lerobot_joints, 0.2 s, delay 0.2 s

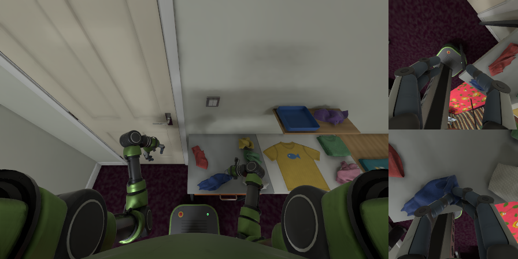R joints 22 -19 106 42 -91 72, 359 -246 905, 14 0 -99, -14 -99 -2, 0, tips 0 -5 145, 12 7 146, -12 7 147. L joints 13 -3 118 37 -99 125, 436 236 1047, -9 -1 -100, 57 -82 -4, 49, tips 0 34 145, 12 -32 146, -12 -32 146. Torso joints 802. Base. Head 0 55. Camera 104 0 1798, 57 0 -82, 0 -100 0
{"right_j1.pos": 22.1, "right_j2.pos": -18.9, "right_j3.pos": 106.4, "right_j4.pos": 41.6, "right_j5.pos": -91.3, "right_j6.pos": 72.4, "right_grip.pos": 0, "right_thumb_x.pos": 0.0, "right_thumb_y.pos": -5.4, "right_thumb_z.pos": 145.4, "right_index_x.pos": 11.5, "right_index_y.pos": 7.1, "right_index_z.pos": 145.8, "right_middle_x.pos": -11.5, "right_middle_y.pos": 6.6, "right_middle_z.pos": 147.2, "left_j1.pos": 12.8, "left_j2.pos": -3.5, "left_j3.pos": 117.6, "left_j4.pos": 36.8, "left_j5.pos": -99.3, "left_j6.pos": 124.9, "left_grip.pos": 39, "left_thumb_x.pos": 0.0, "left_thumb_y.pos": 33.6, "left_thumb_z.pos": 145.1, "left_index_x.pos": 11.5, "left_index_y.pos": -32.1, "left_index_z.pos": 146.3, "left_middle_x.pos": -11.5, "left_middle_y.pos": -32.2, "left_middle_z.pos": 146.2, "t1.pos": 802.5, "forward.pos": 0.0, "left.pos": 0.0, "turn_left.pos": 0.0, "pan.pos": -0.1, "tilt.pos": 55.0}

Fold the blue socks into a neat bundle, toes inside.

{"right_j1.pos": 26.8, "right_j2.pos": -11.1, "right_j3.pos": 95.7, "right_j4.pos": 39.6, "right_j5.pos": -94.8, "right_j6.pos": 69.8, "right_grip.pos": 0, "right_thumb_x.pos": 0.0, "right_thumb_y.pos": 25.5, "right_thumb_z.pos": 124.7, "right_index_x.pos": 11.5, "right_index_y.pos": -15.8, "right_index_z.pos": 133.6, "right_middle_x.pos": -11.5, "right_middle_y.pos": -19.5, "right_middle_z.pos": 132.1, "left_j1.pos": 12.8, "left_j2.pos": -3.5, "left_j3.pos": 117.6, "left_j4.pos": 36.8, "left_j5.pos": -99.4, "left_j6.pos": 124.9, "left_grip.pos": 38, "left_thumb_x.pos": 0.0, "left_thumb_y.pos": 33.4, "left_thumb_z.pos": 145.1, "left_index_x.pos": 11.5, "left_index_y.pos": -32.0, "left_index_z.pos": 146.4, "left_middle_x.pos": -11.5, "left_middle_y.pos": -32.1, "left_middle_z.pos": 146.3, "t1.pos": 802.5, "forward.pos": -0.1, "left.pos": 0.1, "turn_left.pos": 0.0, "pan.pos": -0.1, "tilt.pos": 55.0}
